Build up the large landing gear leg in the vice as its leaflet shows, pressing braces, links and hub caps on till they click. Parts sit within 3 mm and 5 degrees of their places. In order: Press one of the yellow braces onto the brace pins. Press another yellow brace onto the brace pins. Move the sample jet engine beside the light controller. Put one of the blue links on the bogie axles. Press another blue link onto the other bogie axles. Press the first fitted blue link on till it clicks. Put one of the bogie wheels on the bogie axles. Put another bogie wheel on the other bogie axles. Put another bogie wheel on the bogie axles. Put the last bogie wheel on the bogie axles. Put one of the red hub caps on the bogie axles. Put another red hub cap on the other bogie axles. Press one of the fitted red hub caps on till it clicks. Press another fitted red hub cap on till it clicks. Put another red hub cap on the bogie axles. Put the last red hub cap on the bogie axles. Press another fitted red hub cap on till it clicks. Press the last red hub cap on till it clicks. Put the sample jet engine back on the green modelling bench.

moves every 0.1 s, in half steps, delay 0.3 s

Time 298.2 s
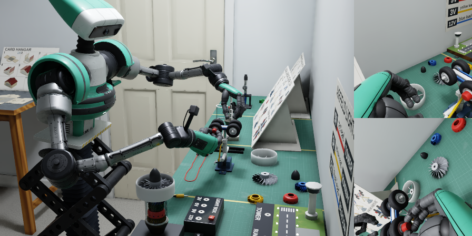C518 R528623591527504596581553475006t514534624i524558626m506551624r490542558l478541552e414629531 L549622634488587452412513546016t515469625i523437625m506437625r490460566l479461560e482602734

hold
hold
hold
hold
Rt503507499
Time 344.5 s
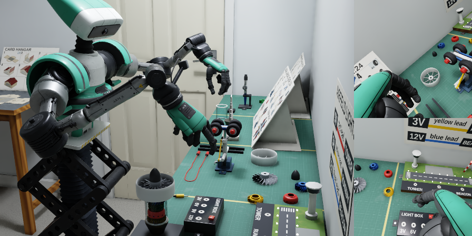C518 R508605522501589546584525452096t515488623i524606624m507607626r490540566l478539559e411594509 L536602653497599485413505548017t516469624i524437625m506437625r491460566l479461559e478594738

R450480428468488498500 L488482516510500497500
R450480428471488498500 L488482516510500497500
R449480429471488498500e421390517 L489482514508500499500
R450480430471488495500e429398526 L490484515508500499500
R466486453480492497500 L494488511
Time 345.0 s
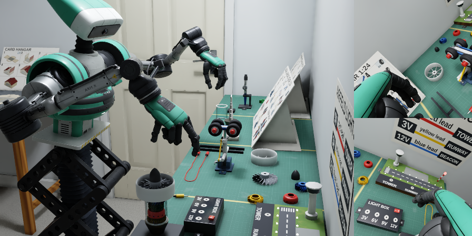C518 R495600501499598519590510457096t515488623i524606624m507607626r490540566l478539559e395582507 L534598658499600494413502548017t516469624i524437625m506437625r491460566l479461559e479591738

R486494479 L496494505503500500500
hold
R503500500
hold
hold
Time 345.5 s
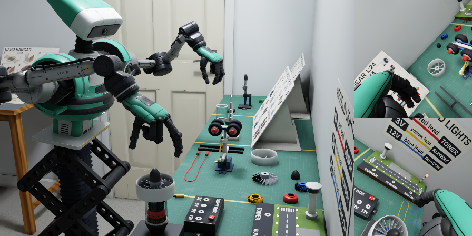C518 R485596487500600500594500465096t515488623i524606624m507607626r490540566l478539559e381563511 L532594661500600499412501548017t516469624i524437625m506437625r491460566l479461559e479589739

hold
R500498503 L500500500
hold
R499500502
hold
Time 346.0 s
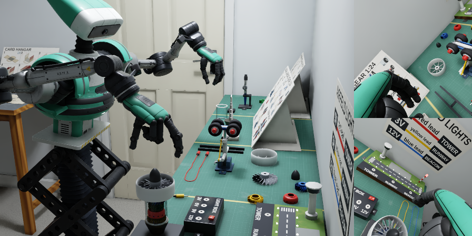C518 R485596487500600500593500464096t515488623i524606624m507607626r490540566l478539559e381563511 L532594661500600500413500548017t516469624i524437625m506437625r490460566l479461559e479589739

hold
hold
R501526498
R501554498
R498566499
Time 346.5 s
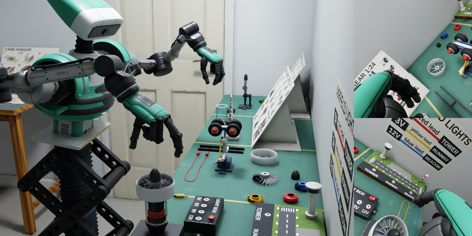C518 R485596487500600500593500464096t515488623i524606624m507607626r490540566l478539559e381563511 L532594661500600500413500548017t516469624i524437625m506437625r491460566l479461559e479589739

R499562502
R499556502
R500548500
R498540499
R499532502
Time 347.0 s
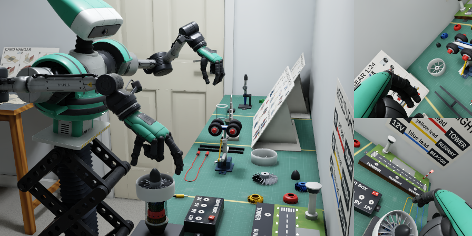C518 R486609487500600500593500464096t515488623i524606624m507607626r490540566l478539559e380562511 L532594661500600500413500548017t516469624i524437625m506437625r491460566l479461559e479589739

R499518502
R500506500
hold
hold
hold
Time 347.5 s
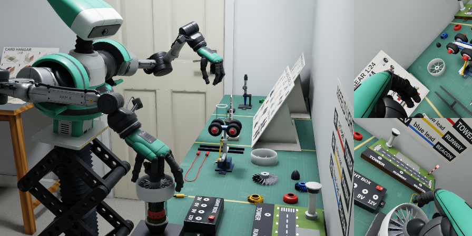C518 R486619487500600500593500464096t515488623i524606624m507607626r490540566l478539559e380562511 L532594661500600500413500548017t516469624i524437625m506437625r491460566l479461559e479589739

hold
R498500499
R500500497
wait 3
Rt499506502i500492501m500495500
hold
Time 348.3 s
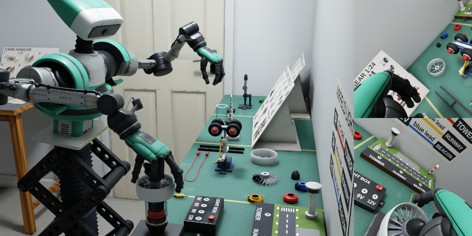C518 R486619486500600500593500464096t515487623i524606624m507607626r490540566l478539559e380562511 L532594661500600500413500548017t516469624i524437625m506437625r491460566l479461559e479589739

Ri500494501
Rt500504501i500495500m500496500
Ri500499500m500496500
Ri500501500m500496500
Ri500501500m500496500
Rm500496500
Rt500513503i500495501r500500499l501500499
Rt500524504i499490502m500492500r500500497l501501498
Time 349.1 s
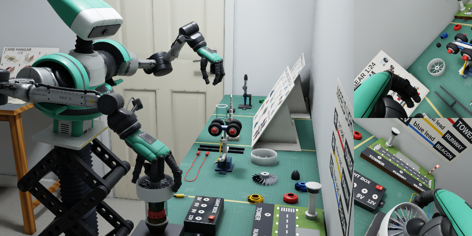C518 R485619487500600500593500464094t515489623i524599625m507598626r490540566l478539559e380562511 L532594661500600500413500548017t516469624i524437625m506437625r490460566l479461559e479589739

Rt501533503i499486501m499487499l501501497
Rt501531503r500500497
Ri499486502m500486500r500500497l500500498
Rt500529503i499485502r500500497l500500498
Rr500500497l500500498
hold
Rr500501497l500501498
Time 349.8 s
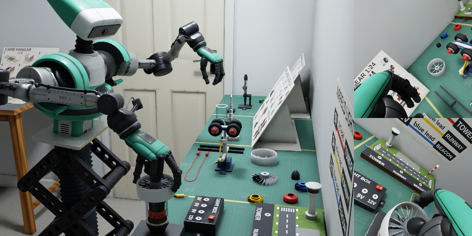C518 R485619487500600500593500464090t515493624i524598625m506598625r490540562l479540556e380562511 L532594661500600500413500548017t516469624i524437625m506437625r491460566l479461559e479589739

R500484500
R500458500
R505434507t500528502r499501499l500501498
R512428520
R522442537
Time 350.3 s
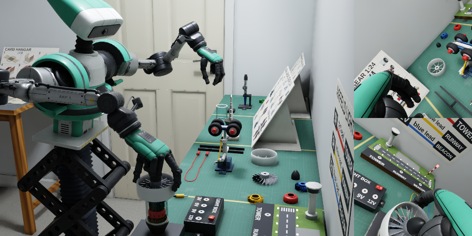C518 R485617487499600500593501464090t515493624i524598625m506598626r490541557l478541553e380562511 L532594661500600500413500548017t516469624i524437625m506437625r491460566l479461559e479589739

R529464551500498500500m500485499r500501499
R533478559500496500500
R534482560
R534482560500498500500
R534480560500498500500
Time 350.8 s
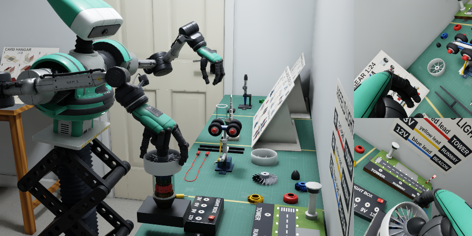C518 R491604495500600500594500465090t515493624i524598625m507598626r490542556l478542551e383566510 L532594661500600500412500548017t516469624i524437625m506437625r491460566l479461559e479589739

R533480559500498500500
R534482560500496500500
R535484563
R535488563500498500500t502527503
R533492562500498500500
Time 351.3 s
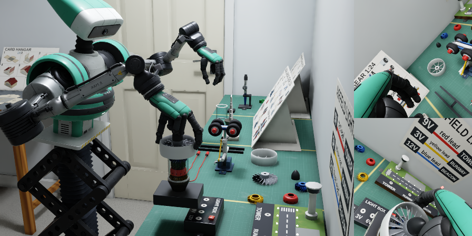C518 R500600510500600500594500467090t515493624i524598625m507598626r490543556l478542551e398586507 L532594661500600500413500548017t516469624i524437625m506437625r491460566l479461559e479589739

R533496562500496500500
R533500562
R534504560500498500500
R534506560500498500500
R533508559
